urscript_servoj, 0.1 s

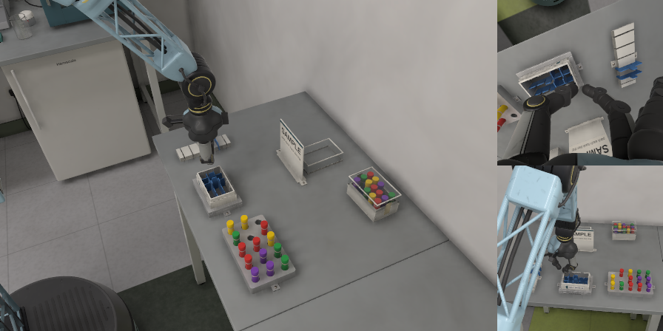R joints 33 39 21 110 -10 31 -68, 677 -143 106, 8 12 -99, 50 86 14, 6, tips 0 -16 176, 30 125 157, 0 14 178, -30 124 157. Torso joints 582. Base. Camera 349 -1009 910, 34 65 -68, 86 -50 -5
servoj([0.5722, 0.6801, 0.3640, 1.9222, -0.1766, 0.5381, -1.1841])
rq_move(245)
set_thumb([0.000, -0.016, 0.176])
set_index([0.030, 0.125, 0.157])
set_middle([0.000, 0.014, 0.178])
set_ring([-0.030, 0.124, 0.157])
set_torso([0.582])
set_base([0.000, 0.000, 0.0000])

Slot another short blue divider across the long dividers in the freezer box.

servoj([0.4899, 0.6647, 0.3061, 1.9336, -0.1311, 0.5024, -1.0172])
rq_move(246)
set_ring([-0.030, 0.124, 0.158])
set_base([0.000, 0.000, 0.0001])
